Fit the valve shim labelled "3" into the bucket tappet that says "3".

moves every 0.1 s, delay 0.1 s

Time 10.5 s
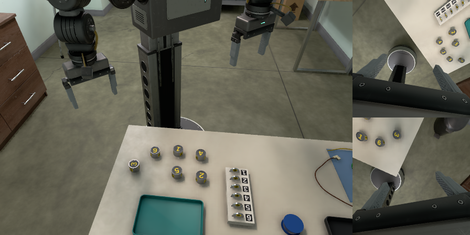C543 R440614392500600500417500444110e388521415 L554592414500600500417500444110e570498476

hold
R500497500 L500498500
R500492500e500492500 L500492500e500492500
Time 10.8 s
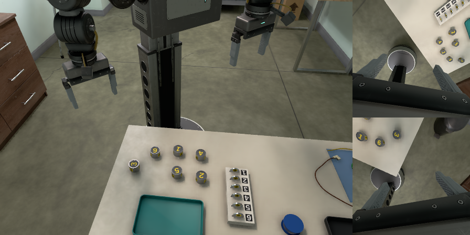C543 R440613392500600500417500444110e388520416 L554592414500600500417500444110e570498477

R500484500e500483499 L500483501e500483500
R500476501e500477500 L500476501e500476501
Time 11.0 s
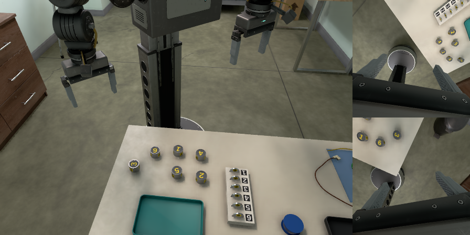C543 R440610392500600500417500444110e388517416 L554588414500600500417500444110e570494477

R500472501e500475502 L501472501e499475502
R501474501e500476501 L501474501e500477501
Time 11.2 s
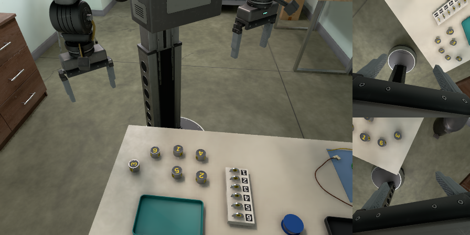C543 R440604392500600500417500444110e388512416 L554583414500600500417500444110e570489477

R501477500e500477500 L500477500e500478500
R500479500e500479500 L500480500e500479499
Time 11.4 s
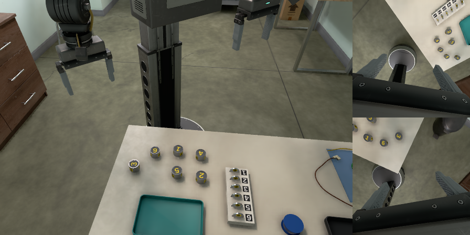C543 R440599392500600500417500444110e388507416 L554578414500600500417500444110e570484477

R500478500e500478500 L500478499e500478500
R500478500e500478500 L500478500e500478500
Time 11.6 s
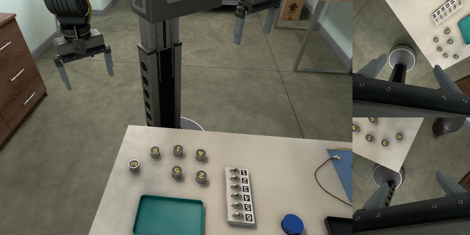C543 R440595392500600500417500444110e388503416 L554573414500600500417500444110e570480477

R500480501e500479499 L500480501e500479499
R500486501e500483497 L500486501e501482498
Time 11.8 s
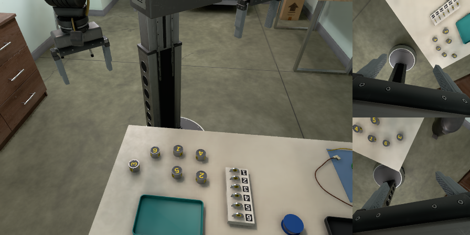C543 R440590392500600500417500444110e388498416 L554569414500600500417500444110e570475477

R500493500 L500493500
hold
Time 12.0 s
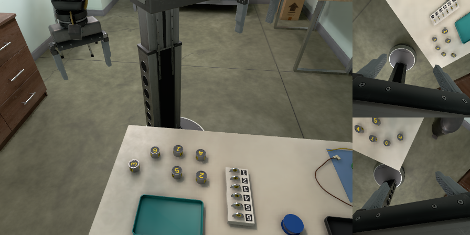C543 R440589392500600500417500444110e388496415 L554567414500600500417500444110e570473476

hold
hold
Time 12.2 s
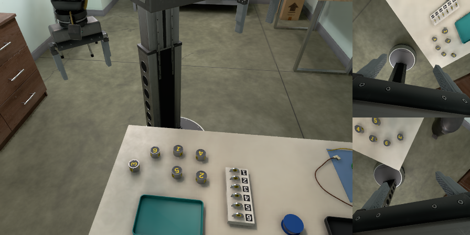C543 R440589392500600500417500444110e388496415 L554567414500600500417500444110e570473476

hold
hold
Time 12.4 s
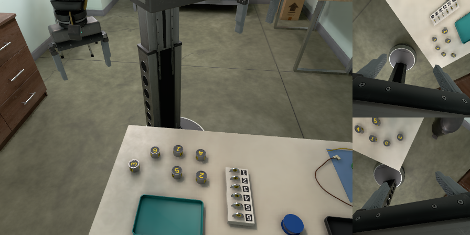C543 R440589392500600500417500444110e388496415 L554567414500600500417500444110e570473476

hold
R502501498499501499500
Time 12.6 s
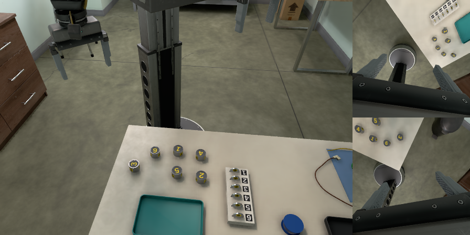C543 R440589392500600500417500444110e388496415 L554567414500600500417500444110e570473476

R504503493498501497500
R505506488497502494500
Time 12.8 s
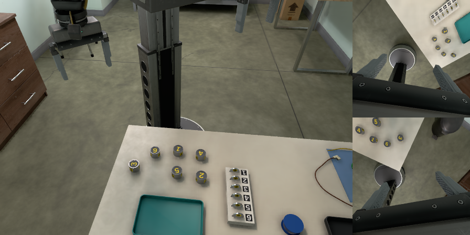C543 R441589391502600499417501444110e388497415 L554567414500600500417500444110e570473476

R507508483495503492500
R509511478494505490500e487523502
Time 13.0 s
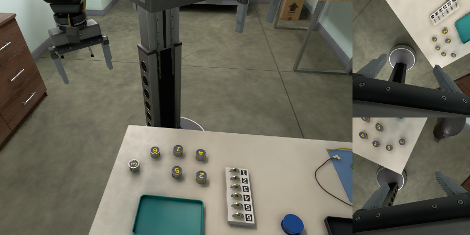C543 R442591387507600496416504446110e385501416 L554567414500600500417500444110e570473476

R510513473492506489500e486527502
R512515468491507487500e484534503
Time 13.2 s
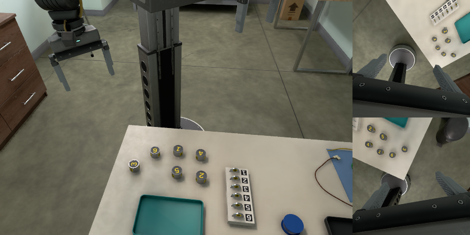C543 R444594382515598490414508449110e382506416 L554567414500600500417500444110e570473476

R513518463490509486500e485543502
R513521459489510486500e487549501
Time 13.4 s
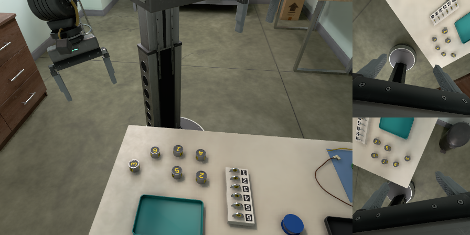C543 R446598374524596483412513454110e379515416 L554567414500600500417500444110e570473476

R514523457488511486500e491554500
R515526455488513487500e495559499
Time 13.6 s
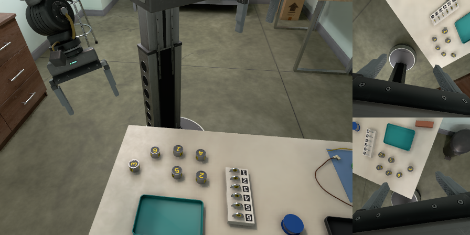C543 R449602366531591473410519460110e377526417 L554567414500600500417500444110e570473476

R517530455489514488500e502562497
R519535455489515489500e509563496
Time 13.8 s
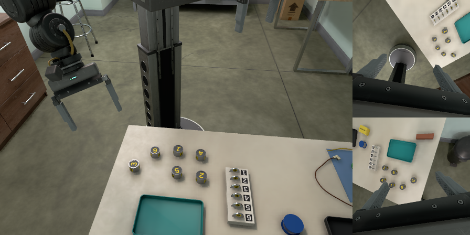C543 R452609356536586463409524467110e377539416 L554567414500600500417500444110e570473476

R523537457489515491500e516562494
R526541462491516493500e524563493 L501499500
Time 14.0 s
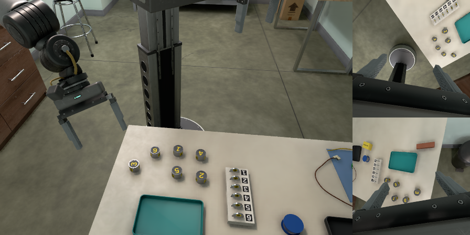C543 R456616347537580453407528475110e380552415 L554567414500600500417500444110e570473476

R532544467493516495500e533564491
R538545472494515497500e541560490
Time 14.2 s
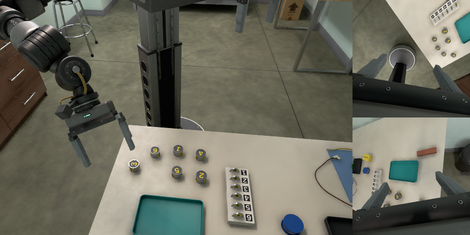C543 R463626340534577446406531484110e387566413 L554567414500600500417500444110e570473477

R545543478495513499500e548554490
R551541485497512501500e555550490
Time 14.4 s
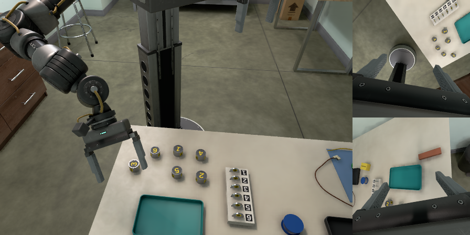C543 R471635335530574440405531492110e397577411 L554567414500600500417500444110e570473476

R557537492498511503500e560544490
R561531498498509505500e564537490
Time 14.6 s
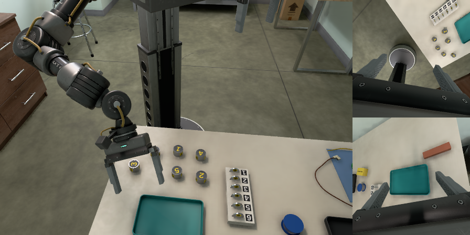C543 R483643332524574437405530499110e409586408 L554567414500600500417500444110e570473476

R565525503498507507500e567529491
R565518508499506507500
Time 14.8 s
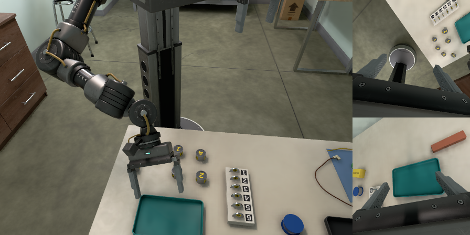C543 R496649333517575435403525504110e423593406 L554567414500600500417500444110e570473476

R564510512499505508500
R562504514498504508500
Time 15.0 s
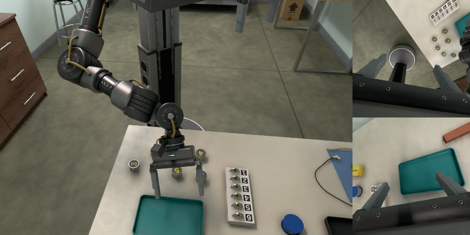C543 R509652335510575435402520508110e437596405 L554567414500600500417500444110e570473476

R558498515498502508500
R553494517498502508500
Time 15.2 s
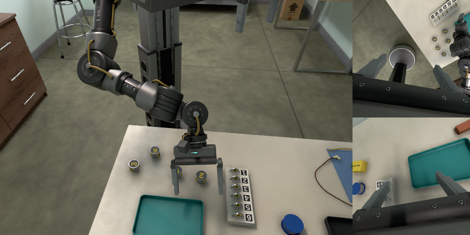C543 R521652338505575434401514509110e449597405 L554567414500600500417500444110e570473476

R548490517498502508500
R541489516497501507500
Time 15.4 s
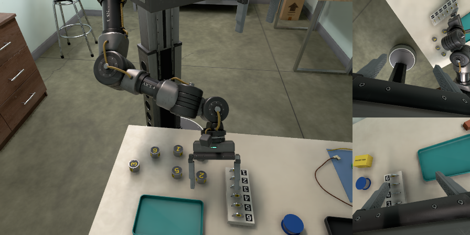C543 R531650341499574433401509510110e461596405 L554567414500600500417500444110e570473476

R535488515497501506500
R527489513498501505500
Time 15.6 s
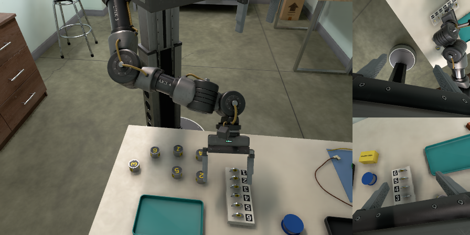C543 R539648344495572431401504511110e469595405 L554567414500600500417500444110e570473476

R521490510499500504500
R515492507499500503500
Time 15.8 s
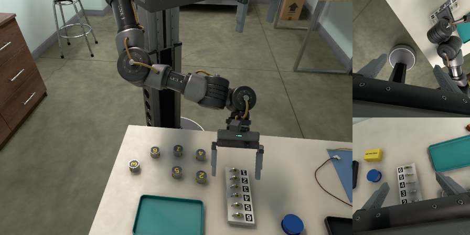C543 R544645346493571430401501511110e474594406 L554567414500600500417500444110e570473476

R508495505
R503498502
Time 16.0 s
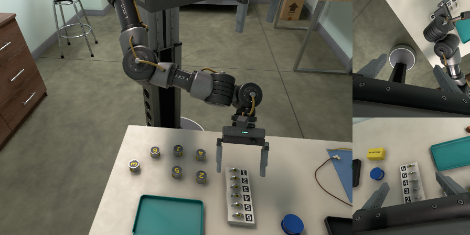C543 R546644347492571430401500511110e476593406 L554567414500600500417500444110e570473476

hold
hold
R500507500500500500460
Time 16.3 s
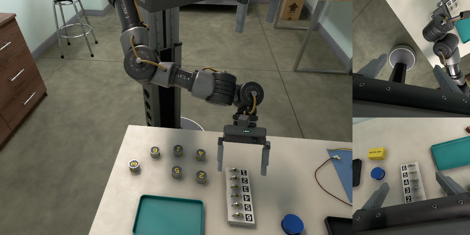C543 R546644347492571430401500511110e477593406 L554567414500600500417500444110e570473476

R500515500500500500460
R500522500500500500460
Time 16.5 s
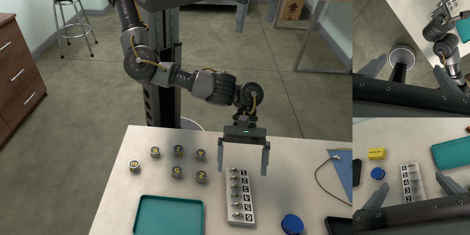C543 R546646347492571430401500511110e477594406 L554567414500600500417500444110e570473476

R499525500500500500460
R499527501500499500460
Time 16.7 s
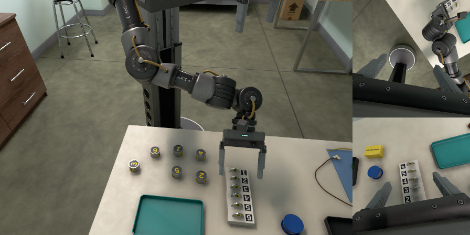C543 R546651347492571430401500511083e479594407 L554567414500600500417500444110e570473476

R499525501499499500463
R500521500
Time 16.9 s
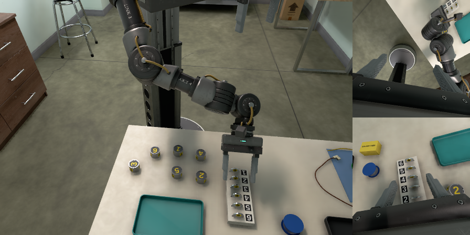C543 R546657347492571430401500511054e480595408 L554567414500600500417500444110e570473476

R500517500
R500512500
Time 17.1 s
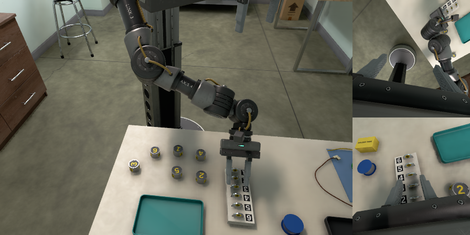C543 R546661347492570429401500511039e481595410 L554567414500600500417500444110e570473476

R500508501
R500505501
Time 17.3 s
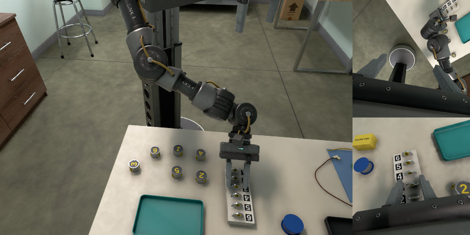C543 R545663347492570429401500511039e482595410 L554567414500600500417500444110e570473476

hold
R500501500
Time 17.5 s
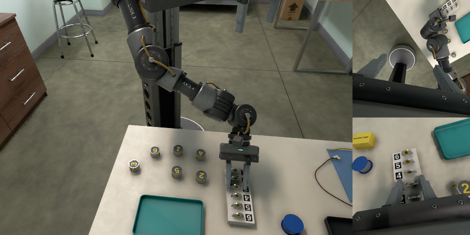C543 R545664347492570429401500511039e482596410 L554567414500600500417500444110e570473476

hold
hold
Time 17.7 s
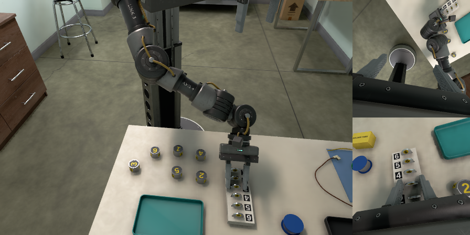C543 R546665347492570429401500511039e482596410 L554567414500600500417500444110e570473476

hold
R500499500500500500497
hold
R500500500
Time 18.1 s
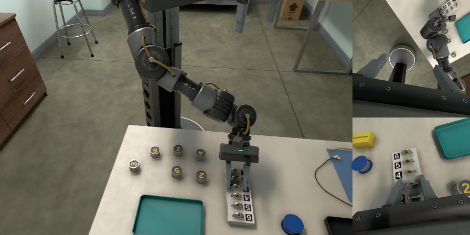C543 R546664347492570429401500511036e482596410 L554567414500600500417500444110e570473476

R500500500500500500497
hold
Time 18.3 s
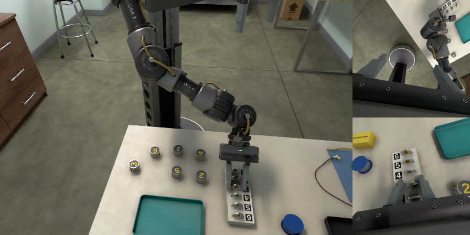C543 R546664347492570429401500511033e482596410 L554567414500600500417500444110e570473476

R500500500500500500497
hold
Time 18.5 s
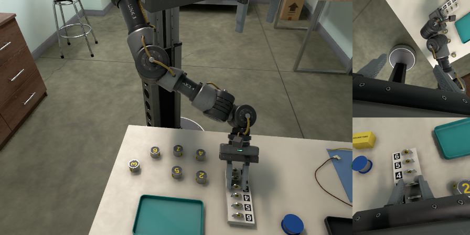C543 R546664347492570429401500511031e482596410 L554567414500600500417500444110e570473476

R500500501500500500497
hold
R500500500
R500498500
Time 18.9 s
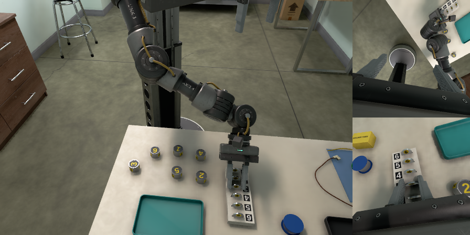C543 R546664347492570429401500511030e482596410 L554567414500600500417500444110e570473476

R500496500
R500491500
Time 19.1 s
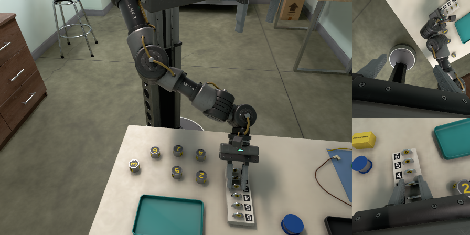C543 R546664347492570429401500511030e482595410 L554567414500600500417500444110e570473476

R500487500
R497483501501500500500
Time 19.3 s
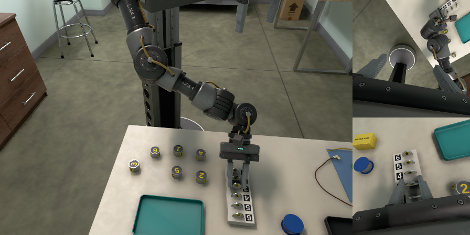C543 R546661347493570429401500510030e481595409 L554567414500600500417500444110e570473476

R492482503503500500500
R482482505505500499500
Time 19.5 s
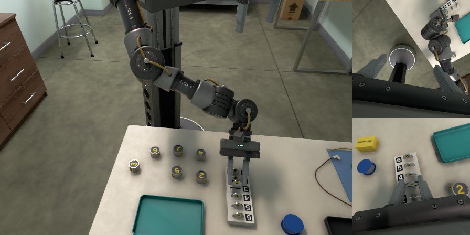C543 R544657348493572431401500510030e478596408 L554567414500600500417500444110e570473476

R470484508508501499500
R462488510509501499500
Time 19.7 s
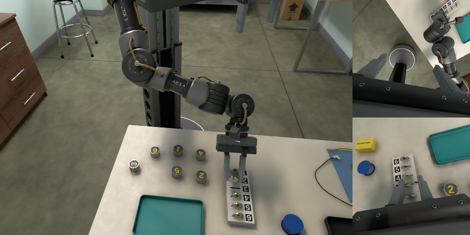C543 R539654350493575435401500511030e470598408 L554567414500600500417500444110e570473476

R459491511510500499500
R458494511510500499500
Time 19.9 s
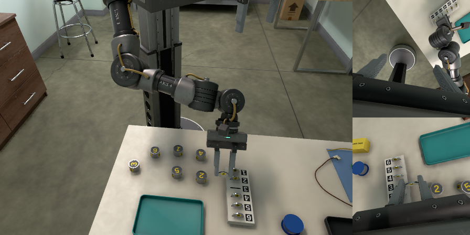C543 R530652352494580440401501511030e462603412 L554567414500600500417500444110e570473476

R458496511510500500500
R458498511510501500500
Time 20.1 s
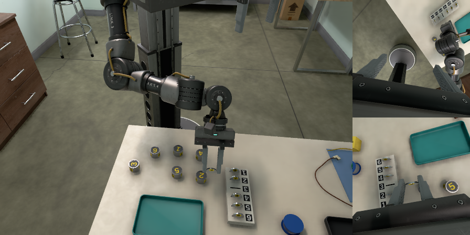C543 R522650354495584446401501510030e457609418 L554567414500600500417500444110e570473476

R458499512510501499500
R457500512509500499500
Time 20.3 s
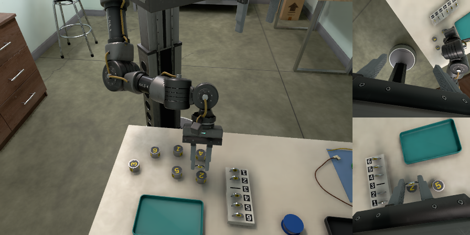C543 R513650356495588452401501511030e454614425 L554567414500600500417500444110e570473476

R458501512509500500500
R458502512509501500500
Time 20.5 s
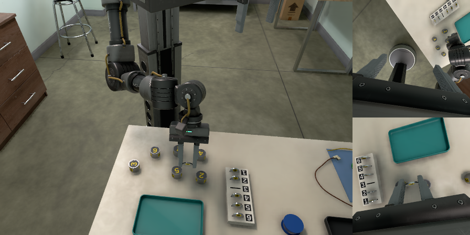C543 R504650359496591458401501510030e454619433 L554567414500600500417500444110e570473476

R459502512509501500500
R458503513508500500500
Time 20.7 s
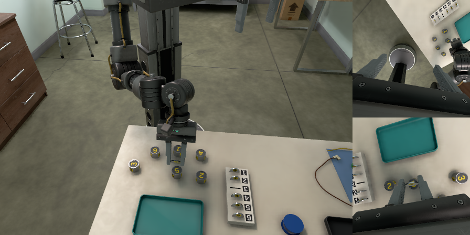C543 R495650361496593464401501511030e457622440 L554567414500600500417500444110e570473476

R458503513508500500500
R458503513507500500500
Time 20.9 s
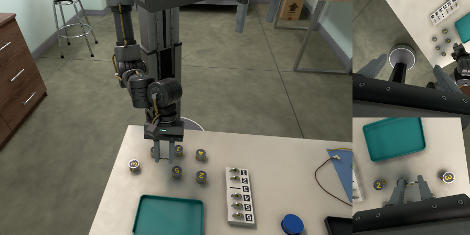C543 R486651363497595469401500511030e460624445 L554567414500600500417500444110e570473476

R459504513507501500500
R462504512506501500500
